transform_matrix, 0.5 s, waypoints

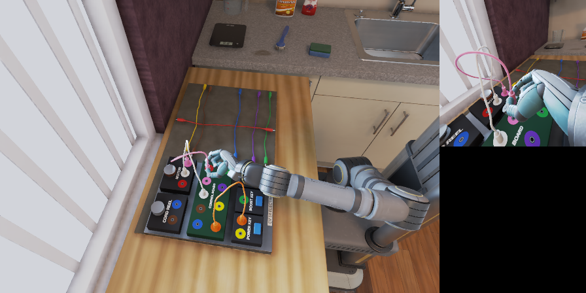R 535 131 1005, 80 16 -57, 22 -98 4, 1, tips 15 28 90, 15 47 91, 6 38 53. Base. Camera 436 521 1623, 9 -61 -79, -99 -14 -1
matrix: 0.552 0.217 0.805 0.535 0.152 -0.976 0.158 0.131 0.820 0.035 -0.572 1.005; gripper: 0.001; thumb: 0.015 0.028 0.090; index: 0.015 0.047 0.091; middle: 0.006 0.038 0.053
base: 0.000 0.000 0.000

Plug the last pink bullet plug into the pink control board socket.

matrix: 0.518 0.173 0.838 0.539 0.089 -0.985 0.149 0.136 0.851 -0.003 -0.525 0.978; gripper: 0.000; thumb: 0.016 0.041 0.084; index: 0.018 0.035 0.084
